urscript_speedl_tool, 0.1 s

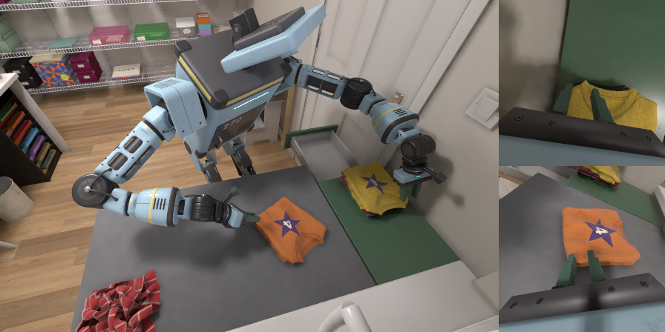R 18 729 435, 77 60 23, 55 -43 -71, 23. L 589 693 504, 23 94 -24, -96 18 -21, 35. Base. Camera 1553, 0 73 69, 100 0 0

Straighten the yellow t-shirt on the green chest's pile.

speedl(in_tool([0.000, 0.000, 0.000, 0.00, 0.00, 0.00]), a=5) # right
rq_move(203) # right
speedl(in_tool([-0.046, -0.016, 0.070, -0.16, -0.19, -0.06]), a=5) # left
rq_move(174) # left
set_base([0.000, 0.000, 0.00])
